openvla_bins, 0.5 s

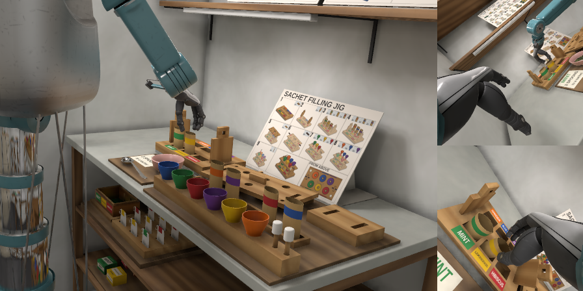R -100 -63 1620, 2 99 13, 72 -11 69, 42, tips 15 18 125, 21 75 126, 4 75 125. L -490 -219 1693, 44 82 36, -86 50 -10, 96, tips 15 12 123, 21 -106 124, 4 -106 125. Base. Camera 495, 7 -96 -26

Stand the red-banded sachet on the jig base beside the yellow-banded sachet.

151 143 40 133 141 135 113 128 128 128 128 128 128 128 128 128 128 128 128 128 128 128 255 128 128 128 128 128 128 128 128 128 128 128 128
